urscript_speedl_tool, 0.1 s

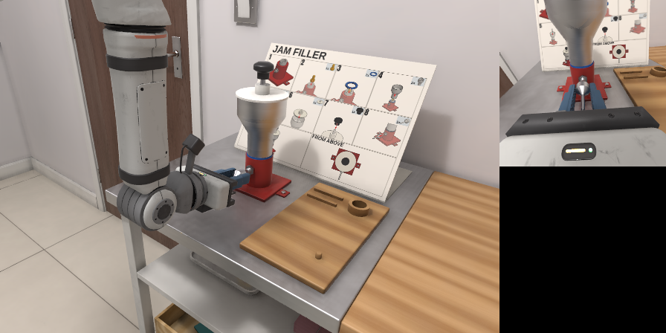R -15 339 629, 59 20 78, 80 -1 -60, 26. Camera 1241, 1 45 89, 100 -3 0

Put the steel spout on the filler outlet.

speedl(in_tool([0.005, 0.001, 0.022, 0.00, 0.00, 0.00]), a=5)
rq_move(255)
